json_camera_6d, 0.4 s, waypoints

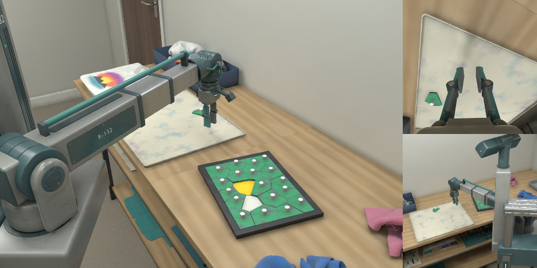R 32 -47 1427, 3 87 49, -60 41 -69, 24. Base. Camera 743, -3 -87 -50
{"arm": {"position": [0.032, -0.047, 1.427], "rotation": [0.801, 0.271, -0.534, -0.597, 0.413, -0.687], "gripper": 0.024}, "base": [0.000, 0.000, 0.000]}

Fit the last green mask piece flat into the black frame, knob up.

{"arm": {"position": [0.000, -0.132, 1.594], "rotation": [0.968, 0.094, -0.232, -0.248, 0.491, -0.835], "gripper": 0.024}, "base": [0.000, 0.000, 0.000]}
